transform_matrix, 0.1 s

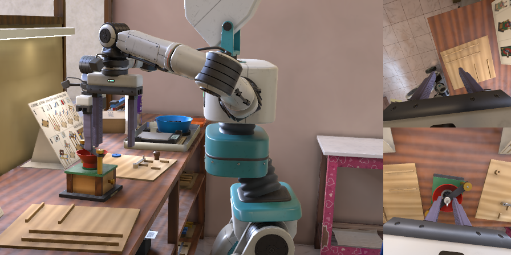R 506 -37 166, 0 0 -100, -25 -97 0, 35. L 370 370 274, 0 0 -100, 97 -24 0, 75. Base. Camera 170 1712 573, 1 -98 -19, -100 -1 3
right matrix: 0.969 -0.248 0.000 0.506 -0.248 -0.969 -0.004 -0.037 0.001 0.004 -1.000 0.166; gripper: 0.035
left matrix: 0.237 0.972 -0.002 0.370 0.972 -0.237 0.003 0.370 0.002 -0.003 -1.000 0.274; gripper: 0.075
base: 0.000 0.000 0.000

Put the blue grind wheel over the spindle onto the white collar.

right matrix: 0.969 -0.248 0.000 0.506 -0.248 -0.969 -0.004 -0.037 0.001 0.004 -1.000 0.185
left matrix: 0.237 0.972 -0.002 0.370 0.972 -0.237 0.003 0.370 0.002 -0.003 -1.000 0.273
